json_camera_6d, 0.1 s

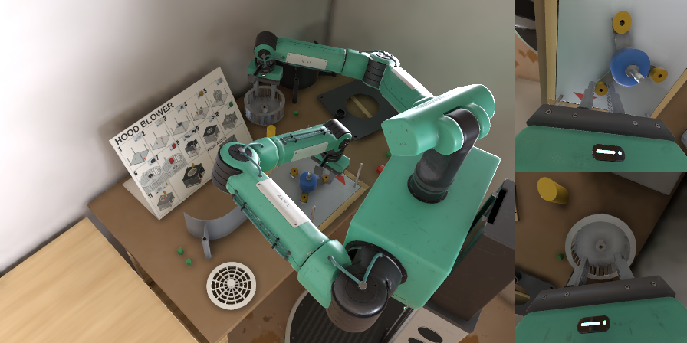R 25 -277 1659, 0 58 81, -95 -25 17, 48. L 221 18 1509, 0 58 81, -76 -53 38, 24. Base. Camera 1277, 0 -58 -81
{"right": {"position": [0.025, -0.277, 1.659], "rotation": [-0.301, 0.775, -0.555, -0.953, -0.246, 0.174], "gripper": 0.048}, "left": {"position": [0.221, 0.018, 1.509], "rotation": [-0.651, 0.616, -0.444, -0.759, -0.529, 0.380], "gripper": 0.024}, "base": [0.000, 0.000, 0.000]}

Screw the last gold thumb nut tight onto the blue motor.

{"right": {"position": [0.025, -0.277, 1.659], "rotation": [-0.302, 0.775, -0.555, -0.953, -0.246, 0.174], "gripper": 0.048}, "left": {"position": [0.221, 0.018, 1.509], "rotation": [-0.650, 0.619, -0.441, -0.760, -0.524, 0.385], "gripper": 0.039}, "base": [0.000, 0.000, 0.000]}
